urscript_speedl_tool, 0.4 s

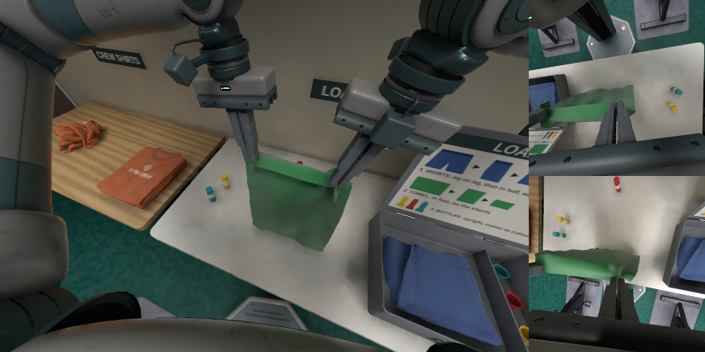R 145 263 221, -14 99 6, 92 15 -36, 5. L -29 263 288, 14 99 -5, -92 15 36, 5. Base. Head 7 49. Camera 720, 0 75 66, 100 0 0

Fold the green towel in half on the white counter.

speedl(in_tool([0.032, 0.005, 0.048, 0.00, 0.00, -0.02]), a=5) # right
rq_move(255) # right
speedl(in_tool([-0.033, 0.009, 0.048, 0.00, 0.00, 0.00]), a=5) # left
rq_move(255) # left
set_base([0.000, 0.000, 0.000])
set_head([0.00, 0.00])
